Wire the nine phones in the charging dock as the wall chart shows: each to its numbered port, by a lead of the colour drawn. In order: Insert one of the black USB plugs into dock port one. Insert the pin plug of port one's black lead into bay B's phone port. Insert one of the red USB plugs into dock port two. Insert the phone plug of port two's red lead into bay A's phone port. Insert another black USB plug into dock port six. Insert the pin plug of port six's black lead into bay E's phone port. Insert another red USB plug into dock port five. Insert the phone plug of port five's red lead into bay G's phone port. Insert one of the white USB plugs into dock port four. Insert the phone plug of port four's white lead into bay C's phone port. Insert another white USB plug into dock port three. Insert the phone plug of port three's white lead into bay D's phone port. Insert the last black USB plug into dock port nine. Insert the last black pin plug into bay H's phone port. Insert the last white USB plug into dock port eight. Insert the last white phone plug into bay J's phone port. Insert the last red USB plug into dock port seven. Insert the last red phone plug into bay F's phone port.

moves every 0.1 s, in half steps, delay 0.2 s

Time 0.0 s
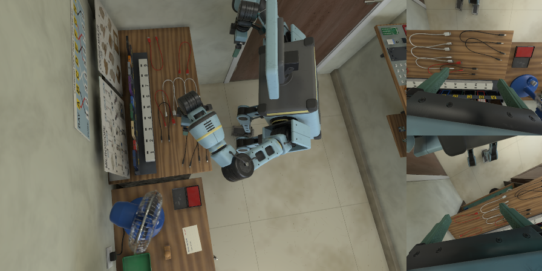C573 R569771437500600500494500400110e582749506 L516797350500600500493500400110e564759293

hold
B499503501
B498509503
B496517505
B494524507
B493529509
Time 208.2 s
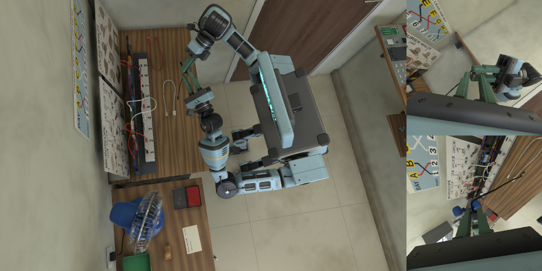C573 R510749388451573453550568554015e549769461 L514751382451474583571432521022e563813281

R501500512498504504500 L546522411494498495500e531522419
R501496537491510513500 L547520396487494486500
R503490567480518526500 L545516388477490479500
R506488598473524535500e574548604 L538510384467486472500
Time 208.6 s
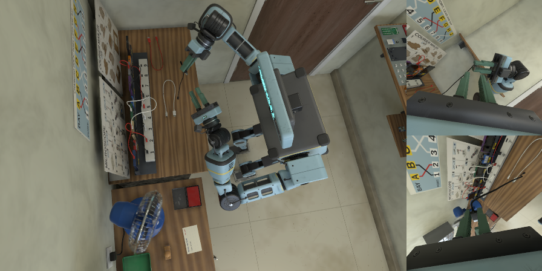C573 R510749391447570453549571551015e551770464 L522755363447480582567430526022e569817264

R506486614468528540500 L530504378462482465500
R508486615468528540500 L526502376459480461500e550404413
R507486600473526535500 L528502373458482460500e553408428
R506488575479520527500 L528500373462488460500
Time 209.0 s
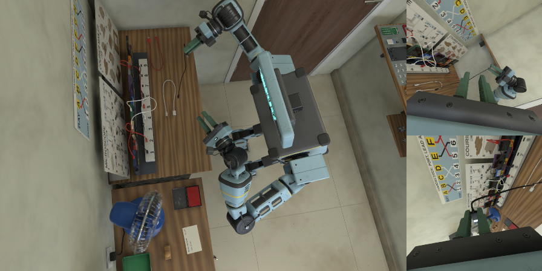C573 R511746414421540454533591524015e571782487 L528757337436515575544427552022e579800241

R506494546486512518500 L531496372467492463500
R502498519 L530496373471494465500
R499500506499502502500 L528496381475496467500
L525496396480498469500
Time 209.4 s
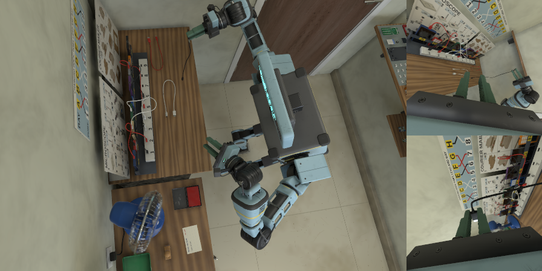C573 R513744425412523459521597511015e587787495 L535756310440550562521434572022e590787230

L522496414484498474500
L514498438487498482500
L508498459490498488500
L502500483
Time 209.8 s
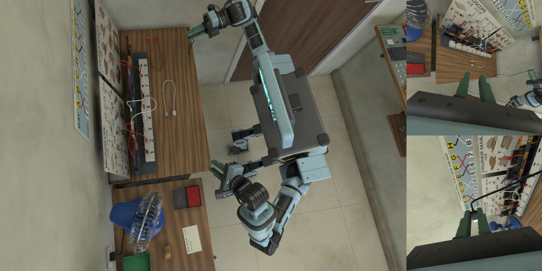C573 R513744425412523459520597511015e587787495 L539755291450567554508441580022e595781227

hold
hold
L500500500
hold
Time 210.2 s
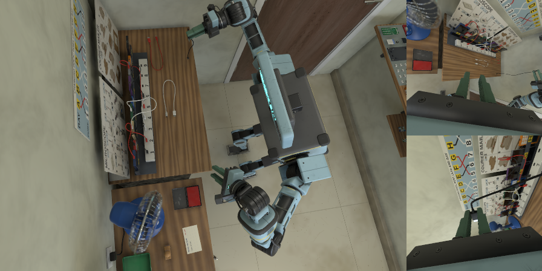C573 R513744425412524459521597511015e587787495 L540756289451569553506442582022e596780227

hold
hold
hold
hold
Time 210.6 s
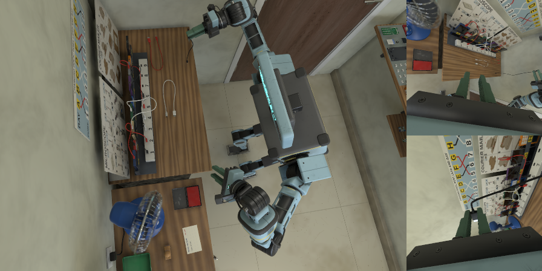C573 R513744425412524459521597511015e587787495 L540755289451569553506442582022e596780227

hold
hold
hold
hold
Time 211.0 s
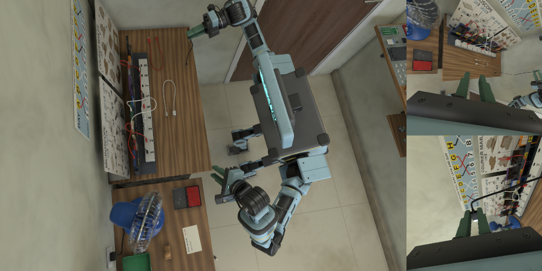C573 R513744425412524459521597511015e587787495 L540755289451569553506442582022e596780227

hold
hold
hold
hold
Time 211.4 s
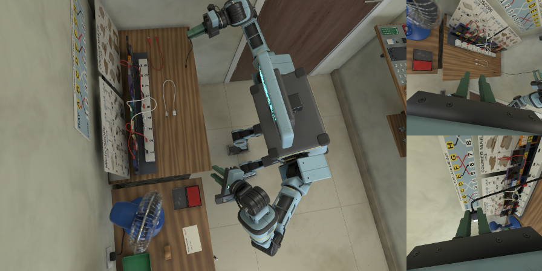C573 R513744425412524459521597511015e587787495 L540755289451569553506442582022e596780227

hold
hold
hold
hold
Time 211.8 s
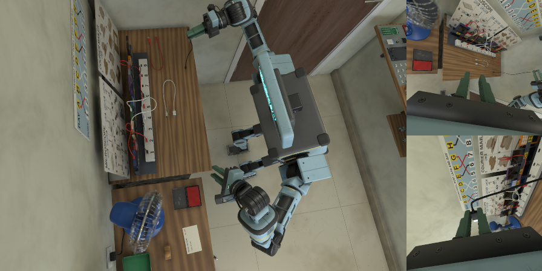C573 R513744425412524459521597511015e587787495 L540755289451569553506442582022e596780227

hold
hold
R495524502505502503500
R489552503512506506500
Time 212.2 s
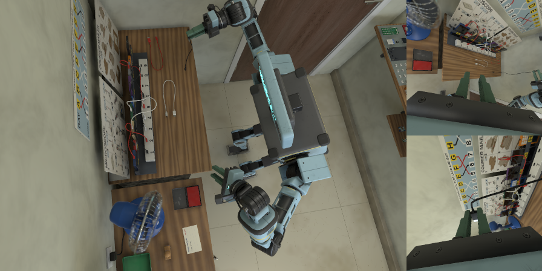C573 R513744425412524459521597511015e587787495 L540755289451569553506442582022e596780227

R486572506516510508500
R484582510520510510500
R477592513526510511500
R468596517530508511500
